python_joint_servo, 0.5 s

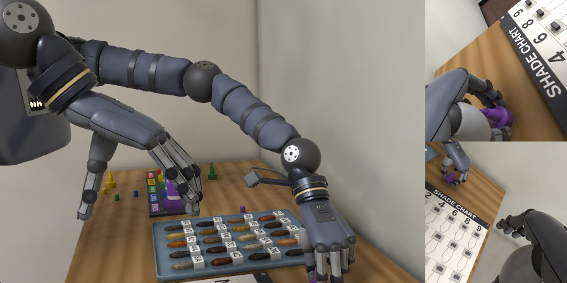R joints 89 93 -85 136 -104 60 -150, 407 -315 237, 0 0 -100, 95 30 0, 96, tips 15 -12 123, 21 106 124, 4 106 125, -13 107 122, -28 104 102. L joints 80 2 -116 49 126 -31 -40, 625 -69 18, 0 0 -100, -37 93 0, 25, tips 15 -24 125, 24 -64 126, 6 -64 126, -10 -41 66, -22 -39 60. Torso joints 763. Base. Camera 570 -778 395, -16 97 -18, 99 15 -5
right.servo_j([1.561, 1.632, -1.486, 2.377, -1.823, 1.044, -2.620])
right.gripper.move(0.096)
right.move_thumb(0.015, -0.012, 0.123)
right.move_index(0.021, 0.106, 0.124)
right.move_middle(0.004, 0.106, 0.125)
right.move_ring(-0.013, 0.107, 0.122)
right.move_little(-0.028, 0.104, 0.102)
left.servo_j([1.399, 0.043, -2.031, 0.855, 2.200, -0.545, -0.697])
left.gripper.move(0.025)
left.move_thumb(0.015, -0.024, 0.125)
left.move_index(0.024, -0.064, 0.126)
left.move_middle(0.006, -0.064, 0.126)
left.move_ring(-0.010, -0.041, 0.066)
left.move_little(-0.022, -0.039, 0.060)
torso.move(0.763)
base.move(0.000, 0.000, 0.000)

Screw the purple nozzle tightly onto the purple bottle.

right.servo_j([1.556, 1.636, -1.491, 2.380, -1.831, 1.036, -2.619])
left.servo_j([1.499, 0.045, -2.184, 0.981, 2.199, -0.413, -0.475])
left.gripper.move(0.007)
left.move_thumb(0.018, -0.049, 0.117)
left.move_index(0.022, -0.050, 0.121)
left.move_middle(0.005, -0.052, 0.120)
left.move_ring(-0.010, -0.041, 0.061)
left.move_little(-0.020, -0.039, 0.055)
torso.move(0.766)
